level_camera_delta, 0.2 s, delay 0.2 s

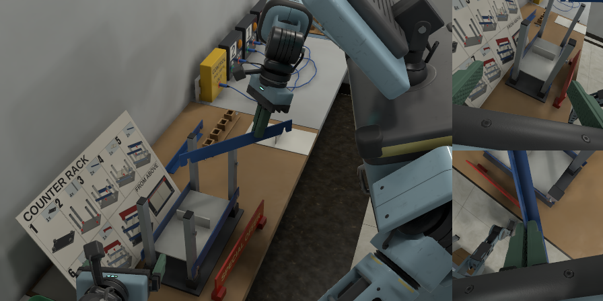R 69 682 931, -25 95 -20, -46 6 89, 3. L -182 722 588, 7 40 91, 100 1 -8, 110. Base. Camera 986, 0 62 78, 100 1 0

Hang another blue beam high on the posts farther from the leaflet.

R487503475502468502497 L500500500 B500500500
